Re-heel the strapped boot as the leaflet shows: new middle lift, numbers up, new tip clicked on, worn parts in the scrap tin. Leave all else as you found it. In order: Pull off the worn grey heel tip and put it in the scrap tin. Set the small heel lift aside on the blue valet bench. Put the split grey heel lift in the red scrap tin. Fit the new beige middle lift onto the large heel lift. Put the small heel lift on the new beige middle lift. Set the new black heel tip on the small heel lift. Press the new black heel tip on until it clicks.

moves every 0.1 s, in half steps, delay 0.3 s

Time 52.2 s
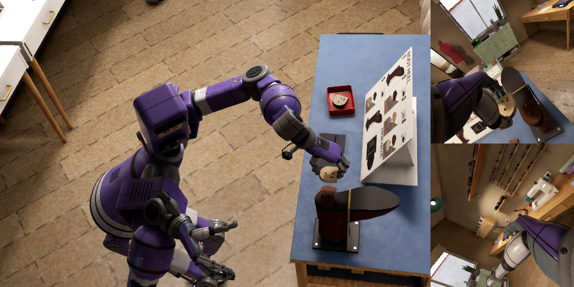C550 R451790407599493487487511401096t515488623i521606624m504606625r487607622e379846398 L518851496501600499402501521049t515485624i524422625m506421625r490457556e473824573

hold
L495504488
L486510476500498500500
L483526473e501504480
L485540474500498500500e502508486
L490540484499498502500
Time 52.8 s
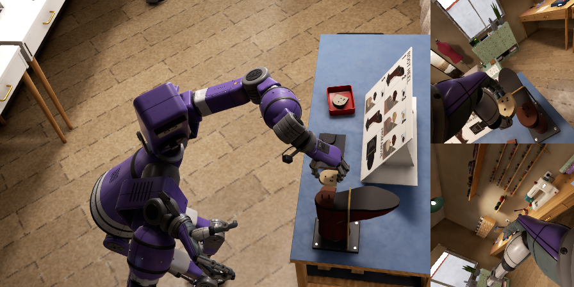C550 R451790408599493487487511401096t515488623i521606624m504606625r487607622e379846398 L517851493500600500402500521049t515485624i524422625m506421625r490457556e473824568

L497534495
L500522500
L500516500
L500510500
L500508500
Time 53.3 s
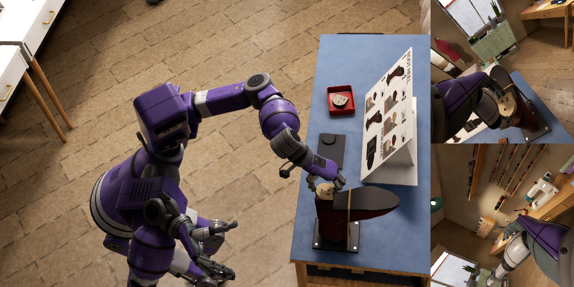C550 R451790407599493487487511401096t515488623i521606624m504606625r487607622e379846398 L514860487499600499402499519049t515485624i524422625m506421625r490457556e474827565

L500506500
L500504500
hold
hold
L499508502
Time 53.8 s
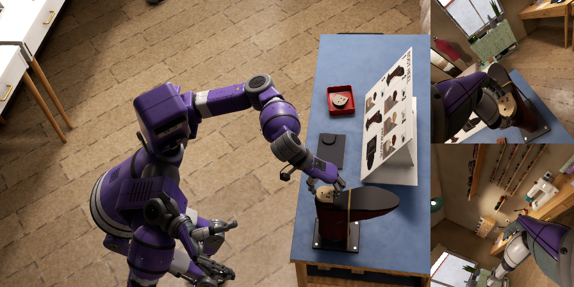C550 R451790407599493487487511401096t515488623i521606624m504606625r487607622e379846398 L514863487499600499402499519049t515485624i524422625m506421625r490457556e474828565

L499514502
L500518500
L500516500t502476495i499513498m500512497
L500512500t502481497i499511499m500509498
L500510500t501487498i499507499m500506499
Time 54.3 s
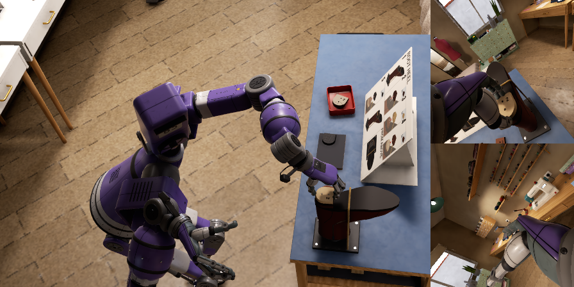C550 R451790407599493487487511401096t515488623i521606624m504606625r487607622e379846398 L514865487499600499402499519049t515485624i524422625m506421625r490457556e474830566

Lt500495500i500502500m500502500
Lt499500500i500499500m499500500
Lt500501500i500499500m500499500
Lt500501500i500498500m500498500
Lt500501500i500498500m500497500
Lt500506500i500495500m500494500r500501502
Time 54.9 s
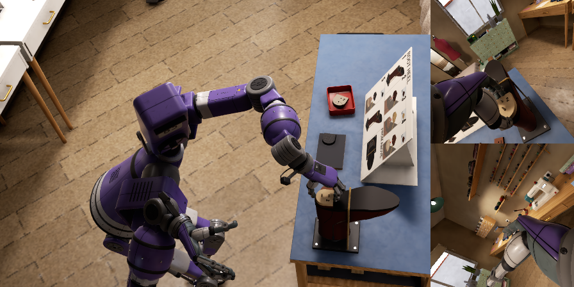C550 R451790407599493487487511401096t515488623i521606624m504606625r487607622e379846398 L514868487499600499402499519053t514488625i524420625m506420625r490457556e475831566

Lt500505500m500496500r500501505
Lt500503500m500498500r500503506
Lr500502506
Lr500501505
Lt501499500r500500504
hold
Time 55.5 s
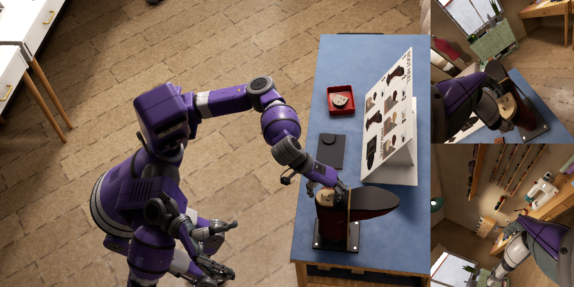C550 R451790407599493487487511401096t515488623i521606624m504606625r487607622e379846398 L514868487499600499402499519062t514492625i524415625m506415625r490459561e475831566

hold
L500480500
L500456503t500501500i500499500m500499500
L502438517496500492500
L503434534492502485500e494468545
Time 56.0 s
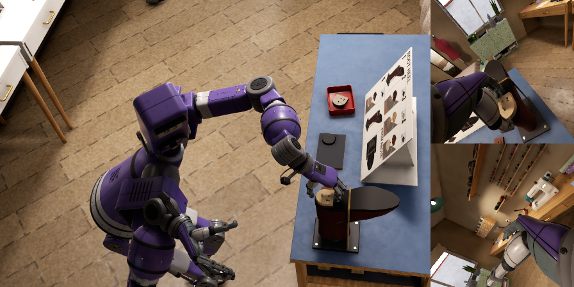C550 R451790407599493487487511401096t515488623i521606624m504606625r487607622e379846398 L514867487499600499402499519062t515492625i524415625m506415625r490460566e475830566

L505450556487504478500
L508474572485504472500
L508502577484504469500
L507524573486506467500
L504542566490506465500
